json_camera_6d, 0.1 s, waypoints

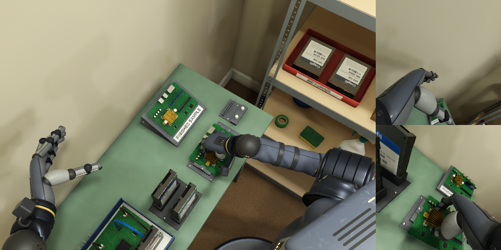R 86 108 1286, -1 45 89, -82 -52 25, 36, tips 15 20 124, 24 71 126, 7 71 125, -11 43 56, -22 42 51. L -232 51 763, 64 -49 59, 74 61 -30, 96, tips 15 12 123, 21 -106 124, 4 -106 125, -13 -107 122, -28 -104 102. Camera 1251, 0 -43 -90
{"right": {"position": [0.086, 0.108, 1.286], "rotation": [-0.577, 0.727, -0.371, -0.817, -0.519, 0.254], "gripper": 0.036, "thumb": [0.015, 0.020, 0.124], "index": [0.024, 0.071, 0.126], "middle": [0.007, 0.071, 0.125], "ring": [-0.011, 0.043, 0.056], "little": [-0.022, 0.042, 0.051]}, "left": {"position": [-0.232, 0.051, 0.763], "rotation": [0.210, -0.623, -0.754, 0.737, 0.607, -0.297], "gripper": 0.096, "thumb": [0.015, 0.012, 0.123], "index": [0.021, -0.106, 0.124], "middle": [0.004, -0.106, 0.125], "ring": [-0.013, -0.107, 0.122], "little": [-0.028, -0.104, 0.102]}}

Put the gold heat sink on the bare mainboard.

{"right": {"position": [0.087, 0.108, 1.286], "rotation": [-0.577, 0.728, -0.371, -0.816, -0.518, 0.254], "gripper": 0.021, "thumb": [0.015, 0.023, 0.124], "index": [0.024, 0.069, 0.125], "middle": [0.006, 0.069, 0.125], "ring": [-0.010, 0.042, 0.056], "little": [-0.022, 0.042, 0.051]}, "left": {"position": [-0.232, 0.051, 0.764], "rotation": [0.210, -0.623, -0.754, 0.737, 0.608, -0.297], "gripper": 0.096, "thumb": [0.015, 0.012, 0.123], "index": [0.021, -0.106, 0.124], "middle": [0.004, -0.106, 0.125], "ring": [-0.013, -0.107, 0.122], "little": [-0.028, -0.104, 0.102]}}
